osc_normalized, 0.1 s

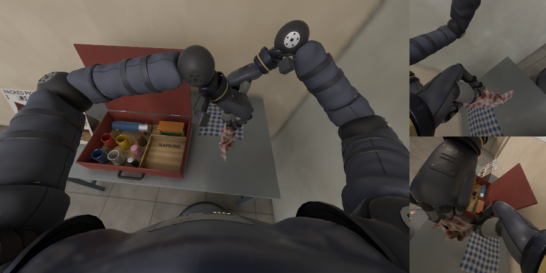R 465 -122 380, -16 4 -99, 24 97 0, 0, tips 15 42 125, 25 50 126, 6 49 126, -10 43 56, -22 42 51. L 370 -107 377, 13 -3 -99, 15 99 -1, 0, tips 14 -40 124, 24 -47 125, 6 -44 124, -10 -43 56, -22 -42 51. Base. Head -3 58. Camera 119 -4 727, 53 -3 -85, -5 -100 0

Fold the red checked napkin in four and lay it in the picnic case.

[-0.004, 0.000, 0.022, -0.007, -0.034, -0.001, 1.00, 0.000, 0.000, 0.000, 0.000, 0.000, 0.000, 0.000, 0.000, 0.000, 0.000, 0.000, 0.000, 0.000, 0.000, 0.000, -0.003, 0.000, 0.001, 0.000, -0.010, -0.009, 0.99, 0.000, 0.000, 0.000, 0.000, 0.000, 0.000, 0.000, 0.000, 0.000, 0.000, 0.000, 0.000, 0.000, 0.000, 0.000, 0.000, 0.000, 0.000, 0.000, 0.000]
